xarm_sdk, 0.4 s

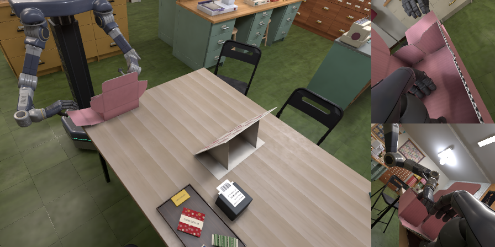R 499 -250 62, 17 76 -63, 1 64 77, 50, tips 15 14 124, 21 79 126, 4 79 125, -13 79 122, -27 82 109. L 551 22 17, 0 0 -100, -17 99 0, 51, tips 15 -14 124, 21 -81 125, 4 -79 125, -13 -80 121, -27 -82 110. Base. Camera 1569 -466 992, -47 52 -71, 66 74 11
right.set_servo_cartesian([499.2, -250.0, 61.6, 129.4, 5.8, 171.9])
right.set_gripper_position(445)
right.move_thumb(14.9, 13.9, 124.2)
right.move_index(21.0, 79.0, 125.6)
right.move_middle(3.8, 79.3, 125.3)
right.move_ring(-12.9, 79.4, 121.6)
right.move_little(-27.4, 81.9, 109.4)
left.set_servo_cartesian([550.6, 22.5, 17.0, -179.9, 0.2, -170.5])
left.set_gripper_position(449)
left.move_thumb(14.8, -14.2, 124.0)
left.move_index(21.0, -81.1, 125.1)
left.move_middle(4.1, -78.8, 124.9)
left.move_ring(-12.9, -80.1, 121.1)
left.move_little(-27.0, -81.8, 109.7)
base.move(0.0, 0.0, 0.0)

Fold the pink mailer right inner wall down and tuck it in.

right.set_servo_cartesian([509.8, -213.8, 124.7, 125.6, 4.7, 172.7])
right.set_gripper_position(439)
right.move_thumb(14.8, 15.2, 123.9)
right.move_index(21.0, 78.5, 125.4)
right.move_middle(3.8, 78.8, 125.3)
right.move_ring(-12.9, 78.7, 121.6)
right.move_little(-27.2, 81.0, 109.5)
left.set_servo_cartesian([549.2, 24.0, 4.7, -180.0, -0.2, -170.6])
left.set_gripper_position(316)
left.move_thumb(14.9, -19.1, 124.1)
left.move_index(21.1, -79.1, 125.1)
left.move_middle(4.2, -78.7, 125.1)
left.move_ring(-12.8, -80.2, 121.1)
left.move_little(-27.1, -81.4, 109.6)
base.move(0.1, 0.1, 0.0)
